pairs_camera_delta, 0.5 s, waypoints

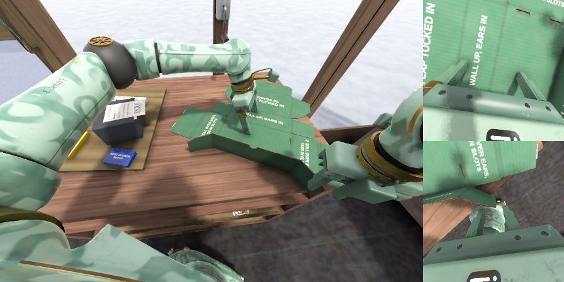R 244 101 300, 1 58 81, 93 30 -22, 40. L 144 -77 505, 38 68 63, -38 74 -56, 110. Base. Camera 373, 0 -61 -80

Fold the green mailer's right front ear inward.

R: position x=+49 y=-2 z=+55 rotation rx=+5.8 ry=-6.5 rz=+4.4 | L: position x=+1 y=+7 z=+9 rotation rx=+0.7 ry=+0.0 rz=+0.0 grip=+1 | base forward=+0 left=+0 turn_left=+0.0
